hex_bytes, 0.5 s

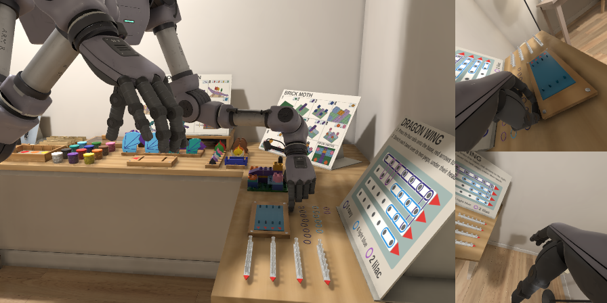R -118 107 508, 0 100 0, 88 0 -48, 96, tips 15 -12 123, 26 105 124, 5 106 125, -16 106 122, -40 102 103. L 178 399 967, 1 100 0, 1 0 100, 7, tips 14 -32 124, 22 -63 126, 5 -44 69, -11 -40 61, -27 -38 55. Base. Camera 414, 0 25 97, 100 1 0

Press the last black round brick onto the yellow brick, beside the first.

80080080080080080000080080080080080080080080080080080080080080080074B8F972B80080382BFFF80E80A8038008008008007FF7D77FF7F37D67FF7FA7E7800800800
